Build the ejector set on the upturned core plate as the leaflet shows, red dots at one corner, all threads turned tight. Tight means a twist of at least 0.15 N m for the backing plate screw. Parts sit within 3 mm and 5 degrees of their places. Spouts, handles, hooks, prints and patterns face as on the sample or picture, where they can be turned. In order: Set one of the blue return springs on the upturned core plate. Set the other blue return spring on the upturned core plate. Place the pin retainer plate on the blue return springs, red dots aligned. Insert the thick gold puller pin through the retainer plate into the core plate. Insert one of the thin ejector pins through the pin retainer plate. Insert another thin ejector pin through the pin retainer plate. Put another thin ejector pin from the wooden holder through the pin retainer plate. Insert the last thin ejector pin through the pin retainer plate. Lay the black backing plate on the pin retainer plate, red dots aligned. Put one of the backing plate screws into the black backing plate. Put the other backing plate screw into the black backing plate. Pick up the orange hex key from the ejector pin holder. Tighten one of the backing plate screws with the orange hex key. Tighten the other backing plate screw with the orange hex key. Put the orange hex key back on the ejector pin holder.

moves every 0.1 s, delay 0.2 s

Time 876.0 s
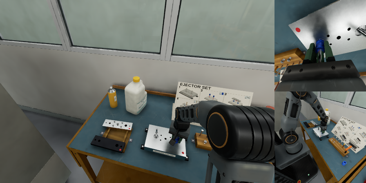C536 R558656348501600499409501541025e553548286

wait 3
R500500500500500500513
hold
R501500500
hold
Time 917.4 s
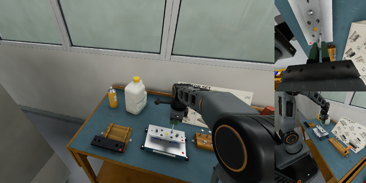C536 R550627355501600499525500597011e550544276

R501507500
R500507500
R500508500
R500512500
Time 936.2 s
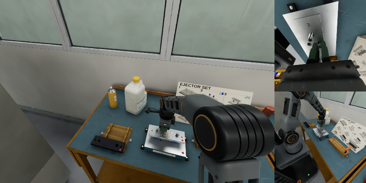C536 R540647357501600498524501597011e546549288

hold
R500500500
hold
R500500500500500500510
R500500500500500500508
hold
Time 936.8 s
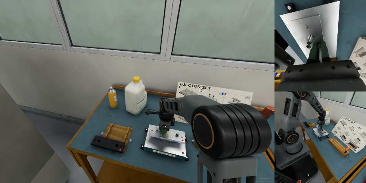C536 R540648357501600498524501597011e546549288

hold
hold
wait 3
R500488500
R503477500500500500503
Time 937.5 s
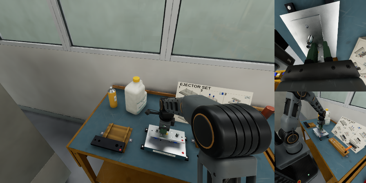C536 R540648357501600498524501597019e546549288

R516472500
R531476500
R544485501
R551495501501500500500
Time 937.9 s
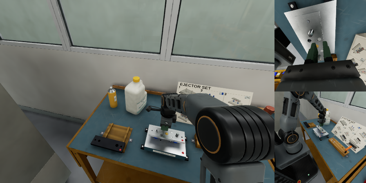C536 R542640357501600499524501597019e548548285

R554502502
R554504501500500500500
R554506501
R555508501
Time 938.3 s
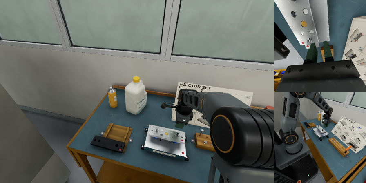C536 R565637358501600499524501597022e556548284

R554511501
R551514501
R540519501501501500500
R528523501
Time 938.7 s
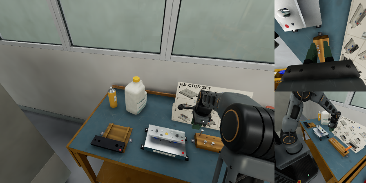C536 R588641359500600499524501597022e564551289

R513522501
R504518501
R500510500
hold
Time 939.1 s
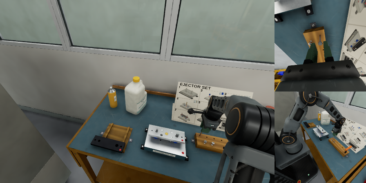C536 R598649359500600500525501597022e569555293

hold
R500500500500500500486
hold
hold
hold
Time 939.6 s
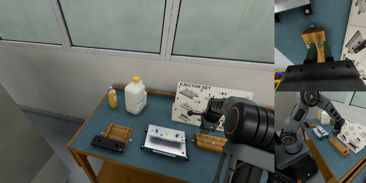C536 R599651359500600500525500597022e569555294

hold
hold
hold
R500500500500500500497
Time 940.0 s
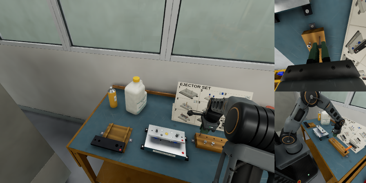C536 R599651359500600500525500597011e569555294

R500500500500500500497
R500500500500500500497
R500500500500500500497
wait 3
R500489500
R500476500
R499461500
R496454499
R484455497
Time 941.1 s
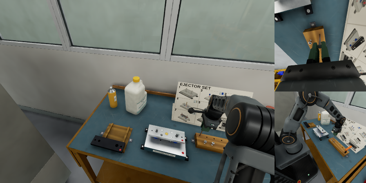C536 R598642359500600500525500597011e567553290

R470462496
R459472494
R453478493
R449484493
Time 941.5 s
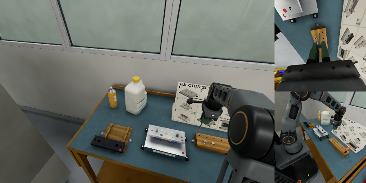C536 R590627358500600500525500597011e563548284

R447488493
R447491493
R447493492
R447497492
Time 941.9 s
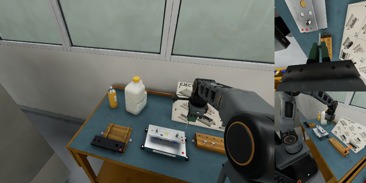C536 R568620355501600500525500597011e555544276

R448502493
R453508494
R461514495
R476518497
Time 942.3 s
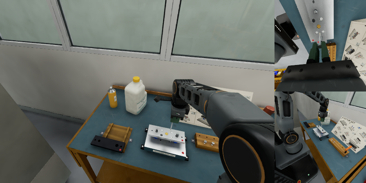C536 R544620351501600500525500597011e549543270

R489519499499500500500
R497512500
hold
hold
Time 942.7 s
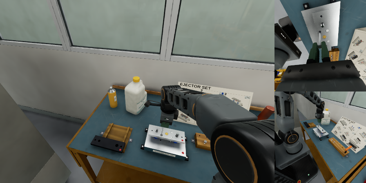C536 R537627350501600499525501597011e547543273

hold
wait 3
R500502500501500500500
R500503500
R500505500
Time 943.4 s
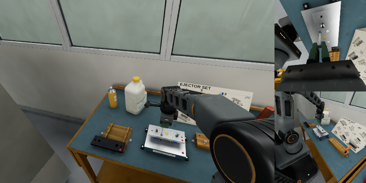C536 R538627350501600499525500597011e547543273

R500507500
R500507500
R500508500
R500512500
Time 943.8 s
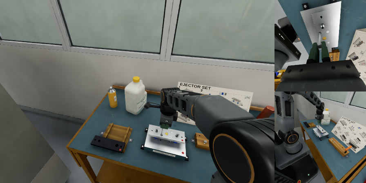C536 R537630350501600500525500597011e547543273

R500517500
R501521500
R501523500
R500524500
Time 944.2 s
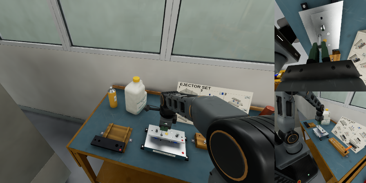C536 R537634350501600500525500597011e547544275

R500522500
R500518500
R500514500
R500508500
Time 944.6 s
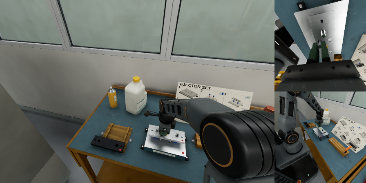C536 R538645349501600500525500597011e546546281

hold
hold
R500499500500500500510
R500500500500500500508
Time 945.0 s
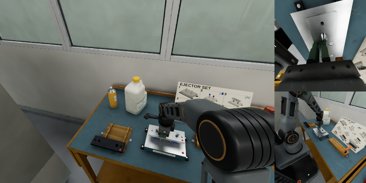C536 R538648349501600500525500597011e546547282

hold
hold
hold
hold
hold
